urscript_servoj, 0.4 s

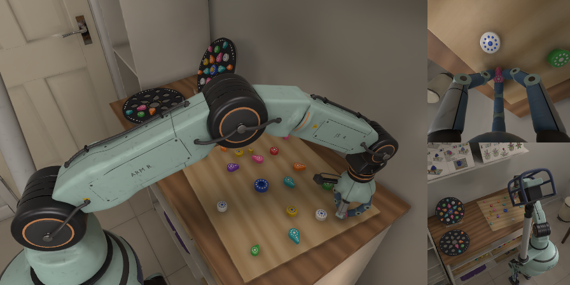R joints 19 53 60 3 59 -36, 597 -213 32, 0 0 -100, 96 28 0, 14, tips 0 -15 145, 13 8 146, -13 8 146. Torso joints 258. Base. Camera 67 -451 721, 37 66 -66, 85 -52 -5
servoj([0.3292, 0.9260, 1.0407, 0.0533, 1.0331, -0.6360])
rq_move(229)
set_thumb([0.000, -0.015, 0.145])
set_index([0.013, 0.008, 0.146])
set_middle([-0.013, 0.008, 0.146])
set_torso([0.258])
set_base([0.000, 0.000, 0.0000])

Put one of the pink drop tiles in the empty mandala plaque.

servoj([0.3242, 0.8836, 1.0646, 0.0519, 1.0517, -0.6207])
rq_move(234)
set_thumb([0.000, 0.006, 0.133])
set_index([-0.015, -0.009, 0.125])
set_middle([0.015, -0.008, 0.125])
